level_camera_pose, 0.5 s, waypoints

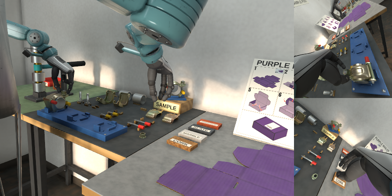R 47 190 748, -1 100 0, 70 0 71, 17, tips 15 31 124, 21 63 125, 4 63 125. L -321 239 966, 0 100 0, -100 0 10, 13, tips 11 -27 124, 16 -65 125, 7 -45 63. Base. Camera 335, 1 25 97, 100 -6 0
R512548437499600500570500571017t500500500i500500500m500500500 L420560491500600500400500510013t500500500i500500500m500500500 B500500500

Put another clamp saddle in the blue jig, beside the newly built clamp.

Ri500501500 L420556491500600500400500510016t504502501i499497500m499501507
